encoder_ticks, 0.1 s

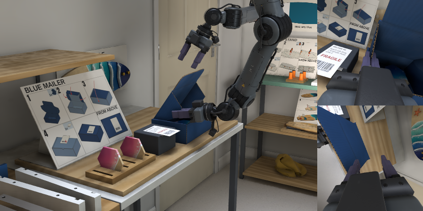R joints -11 32 -64 127 55 -65 -53, 272 -91 306, 46 13 -88, 82 -43 37, 64. L joints -22 1 -31 54 29 46 17, 280 94 130, 97 -19 -16, -18 -98 5, 6. Torso joints 756. Base. Camera -62 1681 589, 24 -94 -25, -97 -25 -1
1920,2407,1314,3488,2678,1305,1440,64,1798,2058,1694,2660,2374,2569,2237,6,756,0,0,2048

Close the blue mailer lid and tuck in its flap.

2044,2307,1216,3401,2813,1213,1290,70,1799,2057,1695,2658,2374,2570,2238,0,756,0,0,2048
